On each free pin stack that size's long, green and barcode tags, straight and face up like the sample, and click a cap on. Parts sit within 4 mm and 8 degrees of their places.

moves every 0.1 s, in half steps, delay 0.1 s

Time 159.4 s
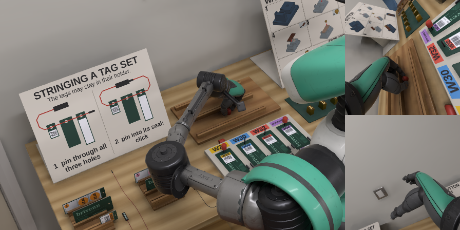C544 R545672554408535520509469595096t515488623i521606624m504606625r487607622l472604602e656709542 L523782545484597516428500430006t515469624i516440626m506456574r490460566l479461560e484731444

Lt500495500i500505500
Lt501496499i501505498r500499499
Lt501492497i502510496m500500497r500500497l500500498
Lt501491497i502510496l501500497
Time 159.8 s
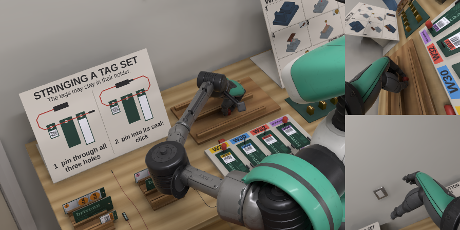C544 R545672553408535520509469595096t515488623i521606624m504606625r487607622l472604602e656709542 L524782545484598516428500431004t515468624i516443626m506456573r490460565l478461559e484731444

Lt501490497i502511496m500500497r500500497
Lm500500497r500500497l501499497
Lm500500497r500500497
hold
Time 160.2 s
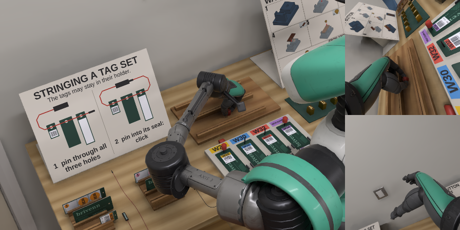C544 R545672554408535520509469595096t515488623i521606624m504606625r487607622l472604602e656709542 L524782545484598516428500430004t515468624i517443626m507456569r490460561l479460555e484731444

Lt501490498i501510497m500500497r500500497l500500498
L500494500
L501468498
L506440494m500500497r500499498l500499498
L525430475e484464491
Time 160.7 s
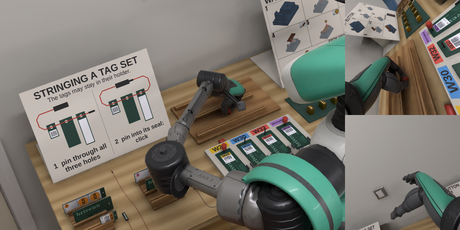C544 R545672554408535520509470595096t515488623i521606624m504606625r487607622l472604602e656709542 L524778545484597516428500430004t515468625i516443626m507456566r490460559l479460553e483728444

L547442453e480466482
L563466437m500499498r499499499l500499499e480478478
L569486429e483490477
L573498426e487496482
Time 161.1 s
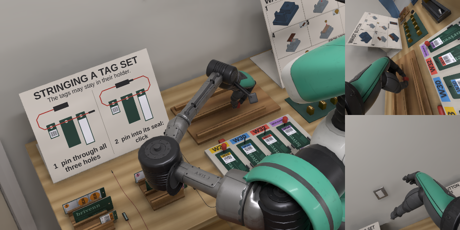C544 R545672553408535520509469595096t515488623i521606624m504606625r487607622l472604602e656709542 L534768535484597516428500430004t515468625i516443626m507455563r490459557l478458552e479724439

L569502429r500498499e492498486
L555512443
L539520460
L520516481
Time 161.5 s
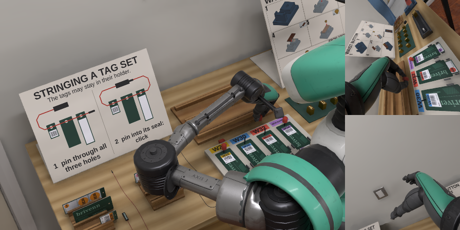C544 R545672553408535520509469595096t515488623i521606624m504606625r487607622l472604602e656709542 L547770522484597516428500430004t515468625i516443626m507455563r490457556l478458551e478724437

hold
hold
hold
L502506501
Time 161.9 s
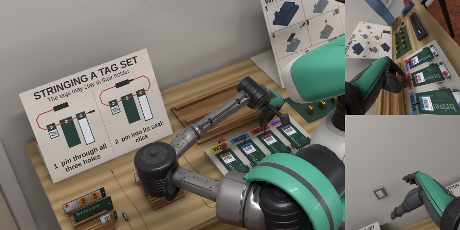C544 R545672554408535520509470595096t515488623i521606624m504606625r487607622l472604602e656709542 L548771520484597516428500430004t515468625i516443626m507455563r490457556l478458551e478725437

L503512502
L503514502
L501512503
L499512502
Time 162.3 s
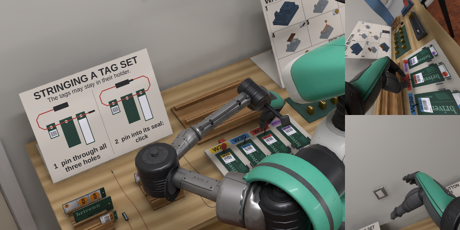C544 R545672554408535520509469595096t515488623i521606624m504606625r487607622l472604602e656709542 L549774521484597516428500430004t515468625i516443626m507455563r490457556l478458551e479726438

L500510500
hold
L501506498
L498506499500500500500
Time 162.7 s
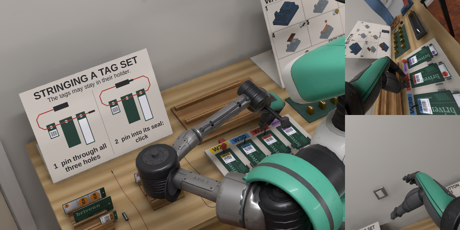C544 R545672553408535520509469595096t515488623i521606624m504606625r487607622l472604602e656709542 L549775521484597516428500430004t514468624i516443626m507455563r490457556l478458551e479727438

hold
hold
L501502498
L499500497
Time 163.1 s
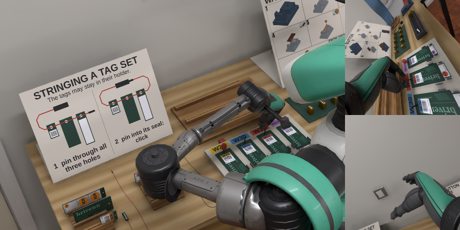C544 R545672553408535520509469595096t515488623i521606624m504606625r487607622l472604602e656709542 L549775521484597516428500430004t514468624i516443626m507455563r490457556l478458551e479727438

L500502496
L500502496
L499502497
L501502498
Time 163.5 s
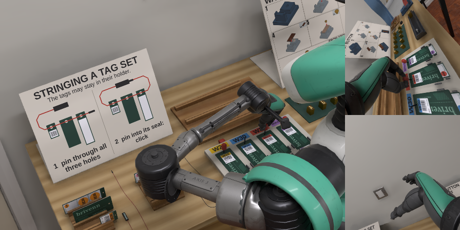C544 R545672554408535520509470595096t515488623i521606624m504606625r487607622l472604602e656709542 L549775520484597516428500430004t515468625i516443626m507455563r490457556l478458551e479727437

hold
L500502500
hold
hold
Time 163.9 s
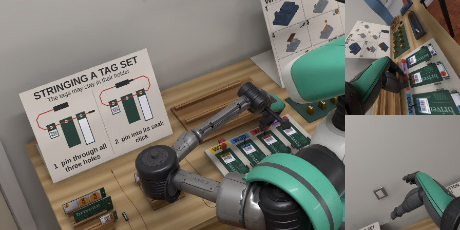C544 R545672554408535520509469595096t515488623i521606624m504606625r487607622l472604602e656709542 L549775520484597516428500430004t515468625i516443626m507455563r490457556l478458551e479727437

L500502500t502488496i502512496
L500504500t502483495i503517494
L500508500t502483494
L500508500i503518493
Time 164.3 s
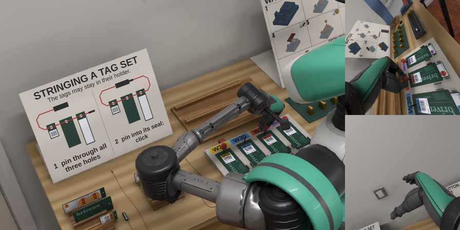C544 R545672554408535520509469595096t515488623i521606624m504606625r487607622l472604602e656709542 L549776520484597516428500430003t515467624i517443626m507455563r490457556l478458551e479728437

L500508500
L500512500
L500516500
L498518499
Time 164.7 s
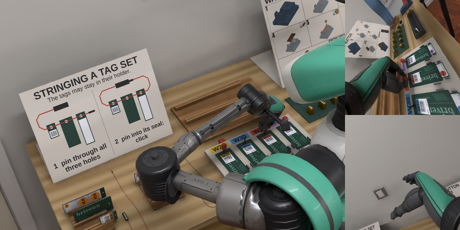C544 R545672553408535520509469595096t515488623i521606624m504606625r487607622l472604602e656709542 L549777520484597517428500430003t514467624i518444626m507455562r490457556l478458551e479728437

hold
Lt506483495i501516494
L497502501
L497496501
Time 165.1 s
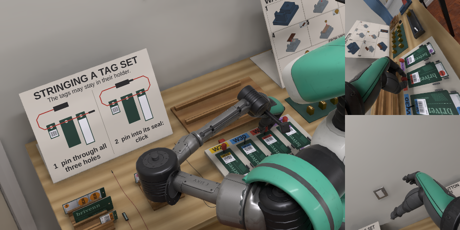C544 R545672553408535520509469595096t515488623i521606624m504606625r487607622l472604602e656709542 L549778520484597517428500431003t513467624i517444626m507455562r490457556l478458551e479729437

L497494501
L498492503
Lt504486496i502515495
L499494502t503484495i502516494
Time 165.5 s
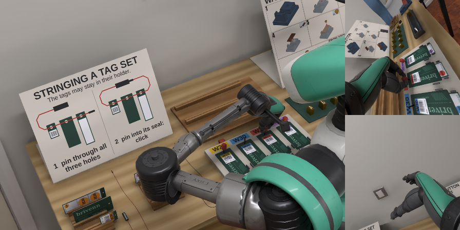C544 R545672554408535520509470595096t515488623i521606624m504606625r487607622l472604602e656709542 L549777520484598516428499431003t516467624i516443626m507455562r490457556l478458551e479728437

Li502517493
hold
L500500500500500500500
hold
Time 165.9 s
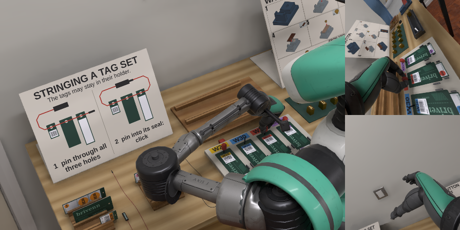C544 R545672554408535520509469595096t515488623i521606624m504606625r487607622l472604602e656709542 L549777520484597516428499431003t517467624i516443626m507455562r490457556l478458551e479728437

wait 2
L500500500
hold
Lt501483495
hold
Lt501484495i503516494
Lt500492498i501508498
Lt500501500i500499500
hold
Lt501502500i500499500
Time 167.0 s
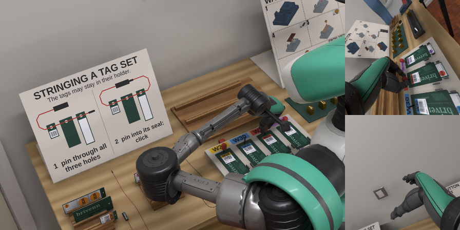C544 R545672553408535520509469595096t515488623i521606624m504606625r487607622l472604602e656709542 L549777520484597516428500431005t516469625i516442626m507455562r490457556l478458551e479728437

Lt501502500i500499500
Lt500503500i499497500
Lt499506500i499491499m500500502r500501502l500501501
Lt499504500i499492499m500501507r500502506l501503503
Lt499500500i500495499m500501505r500501504l501503504
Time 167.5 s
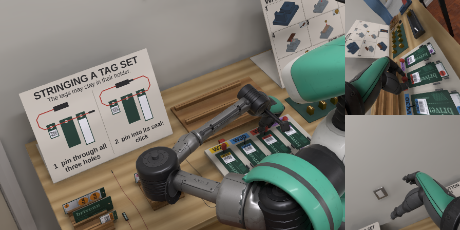C544 R545672554408535520509469595096t515488623i521606624m504606625r487607622l472604602e656709542 L549777520484597516428500431014t516474625i515435626m507455565r490458558l478459552e479728437

Li500499500m500501507r500501503l501501505
L500476500m499499504r500502504l500500504
L498442499l500500503
L491416495t499506500i500495500m500500502r500501503
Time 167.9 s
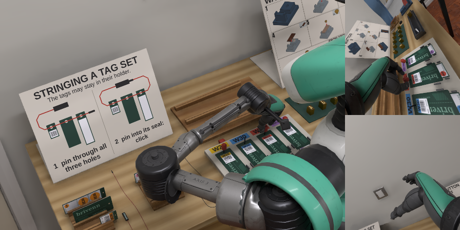C544 R545672554408535520509469595096t515488623i521606624m504606625r487607622l472604602e656709542 L549772520484597516428500430013t516472625i515433626m506455571r490461564l478461558e479726437

L485404485t499512500i500489500m500500502l500500502
L473406471t500516500i500484500r500499501
L460416457t500513500i500487500m500500501r500499501
L449426448m500501501r500499501e470464440
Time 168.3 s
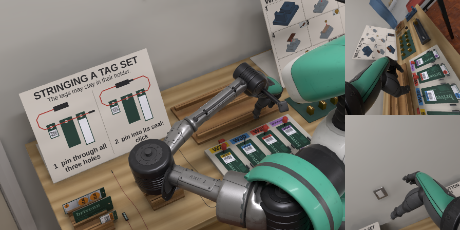C544 R545672554408535520509470595096t515488623i521606624m504606625r487607622l472604602e656709542 L543753515484597516428500431036t515487625i515418626m506456573r490460565l478461560e474718432

L444430444
L451440448
L462454458
L477472476
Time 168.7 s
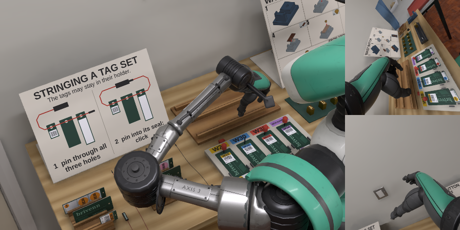C544 R545672553408535520509469595096t515488623i521606624m504606625r487607622l472604602e656709542 L534741504484597517428500431040t515491625i515416626m506456574r490460566l478461560e470713419

L489488491
hold
hold
L499504502
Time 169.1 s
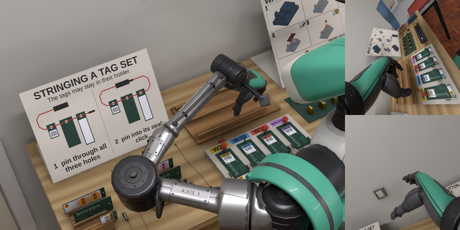C544 R545672554408535520509470595096t515488623i521606624m504606625r487607622l472604602e656709542 L532739503484597516428500431040t515491625i515416626m506456574r490460566l478461560e469713418

L487522511497506498500t500495500i500505500
L473546524492512493500t500489500i500511500
L459568537487518490500t500489500i500511500
L451578543485522489500t500490500i500512500
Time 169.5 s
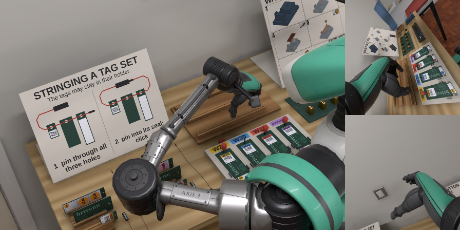C544 R545672553408535520509469595096t515488623i521606624m504606625r487607622l472604602e656709542 L527748507489599512423499436026t515482625i515425626m506457574r490460566l478461560e470718419

L450584545484522489500t500496500i500506500
L453582543485520489500t500497500i500505500e517538535
L463580534489518491500t500499499i500503499e516532532
L473578524492514493500t501493498i501508498m500500499r500500499l501500499
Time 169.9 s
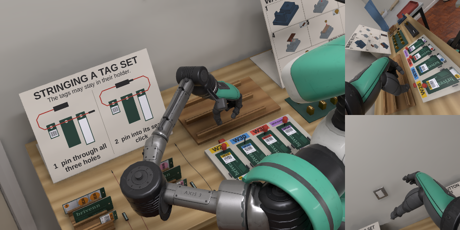C544 R545672554408535520509469595096t515488623i521606624m504606625r487607622l472604602e656709542 L518765516498600502414499449018t515477625i515432626m506457574r490460566l478461560e473727426

L486570513t500497500i499500500m500500501r500500501l501500500
L495558504m500500501r500500501
L498534499m500500501r500500501
Li500499500
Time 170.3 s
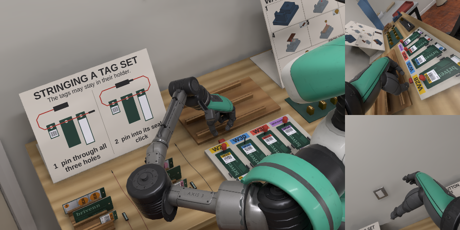C544 R545672554408535520509469595096t515488623i521606624m504606625r487607622l472604602e656709542 L516777517500600500412500452015t515474625i515432626m506457575r490460566l479461560e475732428

L500498500500500500500
L500498500
hold
hold
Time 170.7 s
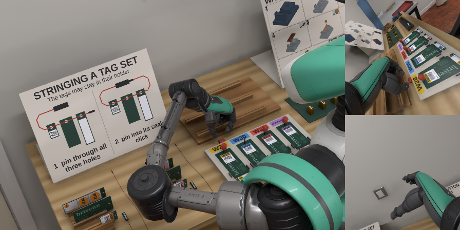C544 R545672554408535520509469595096t515488623i521606624m504606625r487607622l472604602e656709542 L516777517500600500412500452015t515474625i515432625m506457575r490460566l479461560e475733428

hold
L500512500500504500500
L498524499500508500500
L500530500
L500528500
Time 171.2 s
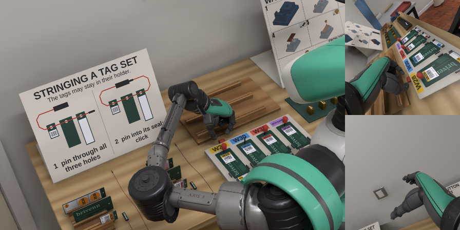C544 R545672554408535520509469595096t515488623i521606624m504606625r487607622l472604602e656709542 L516781517500600500411500455015t515474625i515432625m506457575r490460566l479461560e476734428

L500526500
L500522500
L501514498
hold
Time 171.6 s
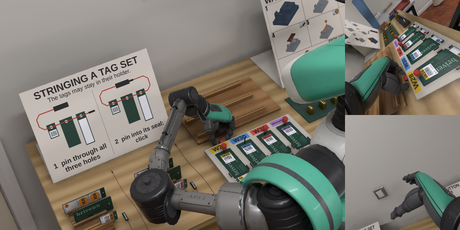C544 R545672554408535520509469595096t515488623i521606624m504606625r487607622l472604602e656709542 L516786517500600500411500455015t515474625i515432625m506457575r490460566l479461560e476737428

hold
Lt500496500i500503500
Lt500494500i500505500
Lt500494500i500505500
Lt500494500i500505500
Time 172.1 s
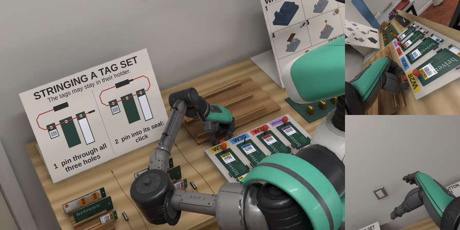C544 R545672553408535520509469595096t515488623i521606624m504606625r487607622l472604602e656709542 L516786517500600500411500455009t515470625i515436626m506457575r490460566l479461560e476737428

Lt500495500i501505500
Lt500499500i500504500
Lt500496498i500505498m500500499r500500499l500500499
Lt501494498i501506498m500500497r500500497l500500497
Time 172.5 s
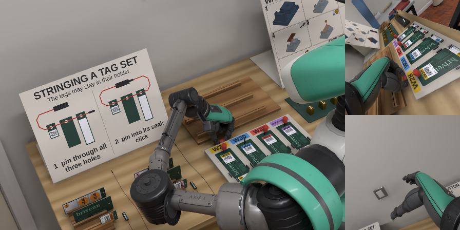C544 R545672553408535520509469595096t515488623i521606624m504606625r487607622l472604602e656709542 L516786517500600500411500455005t515468625i515438626m506457575r490460566l479461560e476737428

Lt501491498i501507498
Lm500500497r500500497
Lm500500497r500500497l500500498
Lm500500497r500500497l500500498
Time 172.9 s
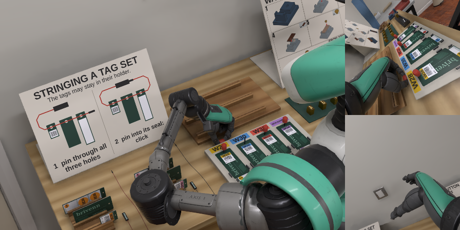C544 R545672554408535520509469595096t515488623i521606624m504606625r487607622l472604602e656709542 L516786517500600500411500455004t515467625i515439626m506456571r490460563l479461557e476737428

hold
L500494500500502500500m500500497r500499498l500499498
L500464500504508500500e495480502
L499436502511516501500
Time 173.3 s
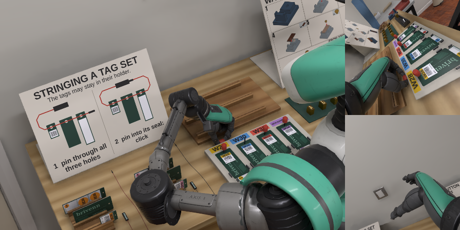C544 R545672554408535520509469595096t515488623i521606624m504606625r487607622l472604602e656709542 L516785517500600500410500456004t515466625i515439626m506456568r490459560l478460554e476735428

L496436511516522504500
L492458523519528504500
L488478534520532502500
L486492538521532503500
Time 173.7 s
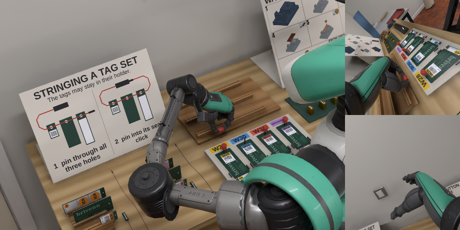C544 R545672553408535520509469595096t515488623i521606624m504606625r487607622l472604602e656709542 L515774521499599512404502472004t515466625i515439626m507456567r490459560l478460554e477732431

L485500540521532503500
L483500539520532505500
L486500538520530505500
L487504536520528505500
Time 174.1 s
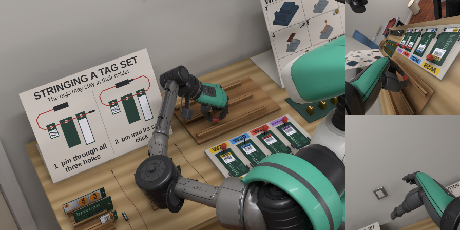C544 R545672554408535520509469595096t515488623i521606624m504606625r487607622l472604602e656709542 L511773530501596527400503496004t515466625i515439626m507456567r490459559l478460554e481733438

L489510528517524503500
L491516520511516501500
L494526510506510501500
L497532505
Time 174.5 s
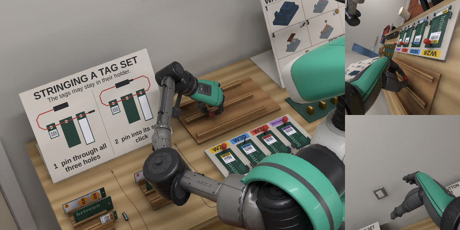C544 R545672554408535520509469595096t515488623i521606624m504606625r487607622l472604602e656709542 L509776535505593536401501511004t515466625i515439626m507456567r490459559l478460554e484734442

L499534502502502501500e503506499
L500528500t500495498i501506498
L498516499t500498500i500502500
L500506500t500501500i500499500
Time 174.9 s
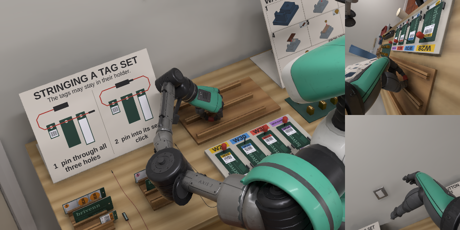C544 R545672554408535520509469595096t515488623i521606624m504606625r487607622l472604602e656709542 L509782536505593537401500513004t515467625i515439626m507456567r490459559l478460554e485736442

Lt500501500i500498500
Lt500502500i500498500
Lt500502500i499497500
Lt500506500i499495500m500500501r500500501l500500501
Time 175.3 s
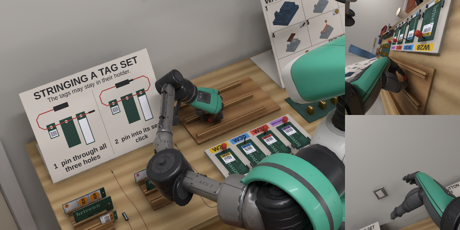C544 R545672554408535520509469595096t515488623i521606624m504606625r487607622l472604602e656709542 L509783536505593537401500513007t515469625i515437626m507456567r490459559l478460554e485736443

Lm500500502r500500502l500501502
Lm500499504r500500503l501502503
Li500500499r500500503l501502503
Lt500500499m500499503r499500503
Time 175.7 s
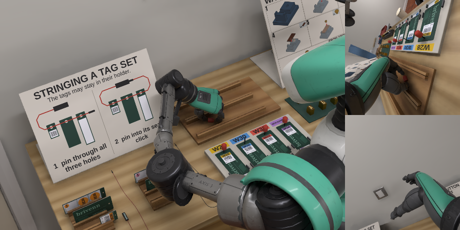C544 R545672554408535520509469595096t515488623i521606624m504606625r487607622l472604602e656709542 L509783536505593537401500513015t515474625i515432626m507456570r490459562l479461556e485736443

Ll500500502
L501496498m500500502r500500502
L501474498
L500448500l500499501
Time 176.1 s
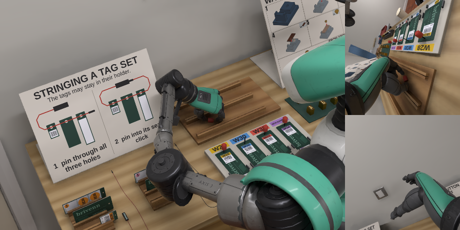C544 R545672554408535520509470595096t515488623i521606624m504606625r487607622l472604602e656709542 L509781536505593537401500513015t515474624i515433625m507456572r490459565l479461559e484735442

L500434500m499501501r500501501
L500438500
L500460500m500501501
Lm500500501
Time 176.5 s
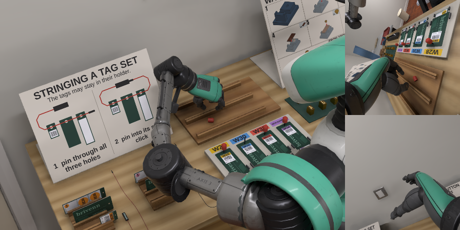C544 R545672553408535520509469595096t515488623i521606624m504606625r487607622l472604602e656709542 L509769536505593537401500513014t515474624i515433625m506457573r490460566l479461560e483731443

L500498500
hold
L500498500500498500500t500498500i500502500
L503500499503486502500t501496499i501504499
L504502497506472506500t501484496i502515496m500500498r500499498l500500498
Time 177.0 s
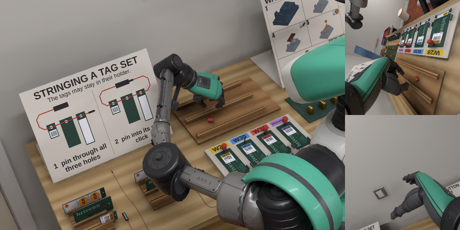C544 R545672554408535520509470595096t515488623i521606624m504606625r487607622l472604602e656709542 L509769536503593538400500509012t515472624i515434625m506456574r490460566l479461560e482731442

L506502497508464507500t500498500i500502500m500500501r500499500l501500500e473502458
L506500497509464505500t501489497i502510497m500500498r500500498l500500499
L506500497509464505500t499508502i499492502m500500501r500500501l500500501
L507502499509464505500i499494502
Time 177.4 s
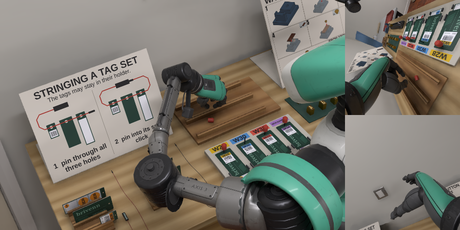C544 R545672553408535520509469595096t515488623i521606624m504606625r487607622l472604602e656709542 L510769536488590542402495483000t516463622i517443623m506457573r490460565l478461559e478732433

L507502499509466505500
L507502499509466505500
L505502498509464505500
L507502499509464505500e491486488
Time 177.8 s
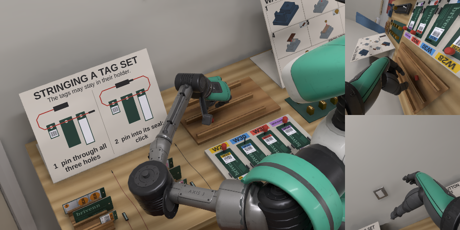C544 R545672554408535520509469595096t515488623i521606624m504606625r487607622l472604602e656709542 L511770536474587542410493458011t515472624i515435625m506456574r490460566l478461559e475731429

L507502499508466507500
L507502499508466507500
L507502499509464505500
L506502501509464505500
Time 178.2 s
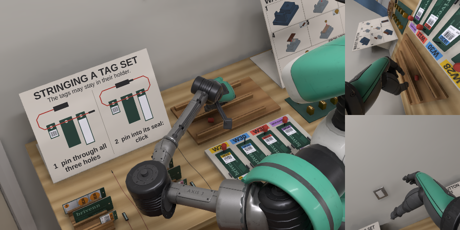C544 R545672554408535520509469595096t515488623i521606624m504606625r487607622l472604602e656709542 L511770536460583539423493436011t515472624i515435625m506456574r490460566l478461559e475730428

L506504501509464505500
L506504501508464507500
L506504501508464507500
L506504501508464507500
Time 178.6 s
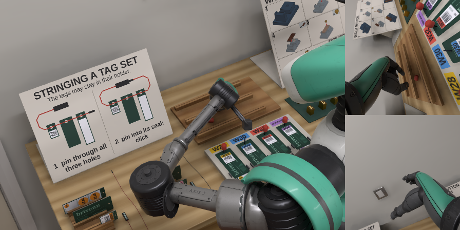C544 R545672553408535520509469595096t515488623i521606624m504606625r487607622l472604602e656709542 L512771536448579531443494418011t515472624i515435625m506456574r490460566l478461559e477733431

L505504503508464507500
L505504503508464507500
L503508502508464507500
L503510502508466507500e524510532
